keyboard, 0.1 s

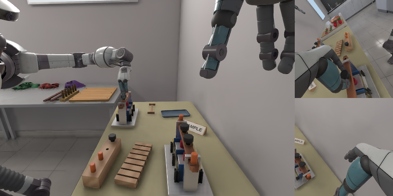R 153 31 247, 0 100 0, 93 0 37, 119, tips 21 -14 152, 30 130 154, 6 130 155. L -146 286 901, 1 100 0, -13 1 99, 15, tips 22 -33 153, 23 -81 155, 9 -56 79. Base. Camera 461, -1 32 95, 100 2 0

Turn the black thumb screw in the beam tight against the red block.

L> e11 x15
